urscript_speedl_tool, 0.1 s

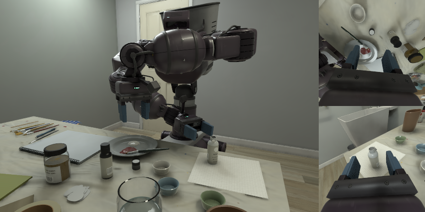R 146 226 630, 51 11 -86, -86 0 -51, 68. L -77 144 553, 0 100 -1, -89 -1 -46, 58. Camera 318, 0 20 98, 100 1 0

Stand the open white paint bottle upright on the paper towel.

speedl(in_tool([0.120, 0.003, -0.054, 0.00, 0.00, 0.00]), a=5) # right
rq_move(70) # right
speedl(in_tool([0.000, 0.000, 0.000, 0.00, 0.00, 0.00]), a=5) # left
rq_move(96) # left
